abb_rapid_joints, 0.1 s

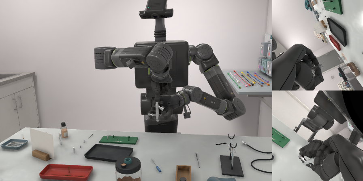R joints 97 8 -91 57 130 -115 -116, 436 -35 220, -5 0 -100, -99 9 5, 0, tips 18 38 106, 19 51 108, 7 44 67, -10 41 60, -21 41 55. L joints 27 25 -45 122 37 -39 -78, 446 -43 152, 91 -33 -24, 34 94 0, 0, tips 18 -35 106, 19 -55 108, 7 -45 63, -10 -43 56, -22 -42 51. Torso joints 370. Base. Camera 1378 -68 502, -97 -5 -24, -4 100 -4
T_ROB_R: MoveAbsJ [96.7,7.6,-90.6,56.6,130.1,-115.1,-116.5], vmax, fine, tool0;
T_ROB_R: g_MoveTo 0.0;
T_ROB_R: Set_thumb [17.8,38.0,106.4];
T_ROB_R: Set_index [19.2,51.1,107.9];
T_ROB_R: Set_middle [6.7,43.5,67.3];
T_ROB_R: Set_ring [-9.5,41.1,60.1];
T_ROB_R: Set_little [-21.3,40.5,54.5];
T_ROB_L: MoveAbsJ [27.0,25.3,-45.4,121.7,37.5,-38.7,-77.7], vmax, fine, tool0;
T_ROB_L: g_MoveTo 0.0;
T_ROB_L: Set_thumb [17.9,-35.0,106.0];
T_ROB_L: Set_index [18.8,-54.6,107.7];
T_ROB_L: Set_middle [6.6,-45.3,62.9];
T_ROB_L: Set_ring [-10.0,-42.7,55.9];
T_ROB_L: Set_little [-22.0,-41.6,50.5];
Set_torso [370.4];
Set_base [0.0,0.0,0.0];

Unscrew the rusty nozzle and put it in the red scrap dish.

T_ROB_R: MoveAbsJ [96.7,7.6,-90.6,56.5,130.1,-115.0,-116.4], vmax, fine, tool0;
T_ROB_R: g_MoveTo 0.4;
T_ROB_R: Set_thumb [18.2,41.3,104.7];
T_ROB_R: Set_index [20.0,47.6,105.8];
T_ROB_R: Set_middle [6.6,43.5,67.9];
T_ROB_R: Set_ring [-9.7,40.9,60.2];
T_ROB_R: Set_little [-21.0,40.5,54.4];
T_ROB_L: MoveAbsJ [27.0,25.4,-45.4,121.8,37.6,-38.7,-77.6], vmax, fine, tool0;
T_ROB_L: Set_thumb [20.8,-55.9,94.0];
T_ROB_L: Set_index [24.0,-34.4,89.9];
T_ROB_L: Set_middle [6.6,-45.4,63.0];
T_ROB_L: Set_ring [-10.5,-42.2,56.5];
T_ROB_L: Set_little [-21.5,-41.6,50.9];
